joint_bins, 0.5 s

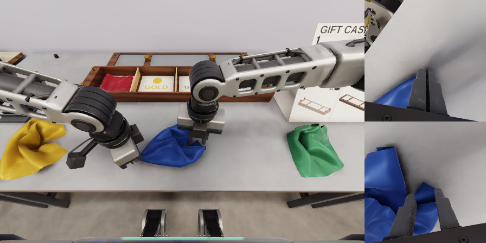R joints 89 25 -100 116 84 -81 -80, 341 -46 37, 0 0 -100, -15 -99 0, 28. L joints 103 44 -120 138 77 -64 34, 288 131 30, 5 -9 -99, 87 50 0, 2. Torso joints 328. Base. Head 0 52. Camera 115 0 414, 61 0 -79, 0 -100 0

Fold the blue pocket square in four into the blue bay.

124 127 118 127 119 138 130 65 129 128 129 128 130 127 127 0 126 128 128 128 128 128
